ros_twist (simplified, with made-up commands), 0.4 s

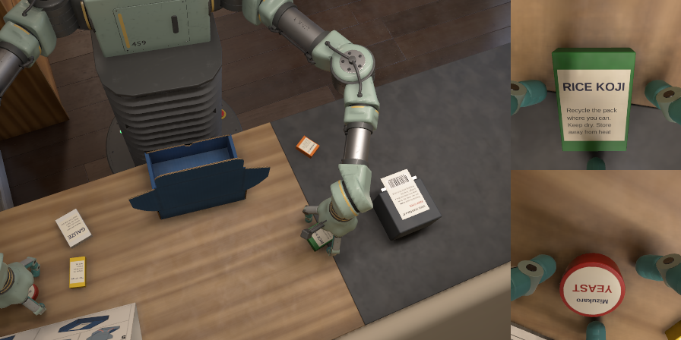R 621 -394 857, 0 0 -100, -7 100 0, 73, tips 0 -45 146, 38 22 146, -38 22 147. L 624 325 857, 0 0 -100, -66 -75 0, 89, tips 0 52 147, 45 -26 147, -45 -26 147. Base. Camera 901 -4 2024, -37 15 -92, 23 97 6

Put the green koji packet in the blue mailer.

right_twist: {linear: {x: 0.000, y: 0.000, z: 0.000}, angular: {x: 0.00, y: 0.00, z: 0.00}}
right_gripper: {position: 0.048}
right_thumb: {thumb_x: 0.000, thumb_y: 0.036, thumb_z: 0.000}
right_index: {index_x: -0.029, index_y: -0.018, index_z: 0.000}
right_middle: {middle_x: 0.031, middle_y: -0.019, middle_z: 0.001}
left_twist: {linear: {x: 0.000, y: 0.000, z: 0.000}, angular: {x: 0.00, y: 0.00, z: 0.00}}
left_gripper: {position: 0.063}
left_thumb: {thumb_x: 0.000, thumb_y: -0.035, thumb_z: 0.000}
left_index: {index_x: -0.031, index_y: 0.018, index_z: 0.000}
left_middle: {middle_x: 0.032, middle_y: 0.018, middle_z: 0.000}
cmd_vel: {linear: {x: 0.000, y: 0.000}, angular: {z: 0.000}}
